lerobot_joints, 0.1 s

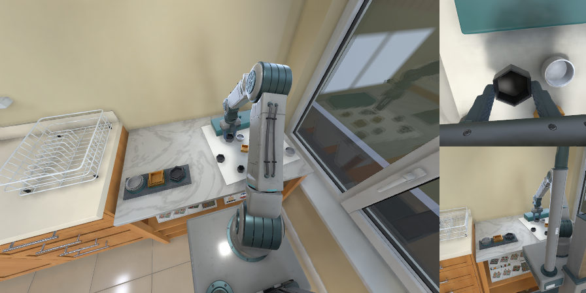R joints 21 42 16 99 -16 41 -3, 586 -94 80, 1 -1 -100, 10 -100 1, 53. Torso joints 549. Base. Head -15 51. Camera -3 129 736, 61 -17 -77, -26 -96 0
{"j1.pos": 21.3, "j2.pos": 41.5, "j3.pos": 15.6, "j4.pos": 98.8, "j5.pos": -16.4, "j6.pos": 41.4, "j7.pos": -2.7, "grip.pos": 48, "t1.pos": 549.2, "forward.pos": 0.0, "left.pos": 0.0, "turn_left.pos": 0.0, "pan.pos": -15.3, "tilt.pos": 50.6}

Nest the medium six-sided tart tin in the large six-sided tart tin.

{"j1.pos": 18.4, "j2.pos": 36.1, "j3.pos": 16.3, "j4.pos": 103.0, "j5.pos": -14.9, "j6.pos": 42.7, "j7.pos": 0.8, "grip.pos": 42, "t1.pos": 549.1, "forward.pos": 0.0, "left.pos": 0.0, "turn_left.pos": 0.0, "pan.pos": -15.2, "tilt.pos": 50.5}
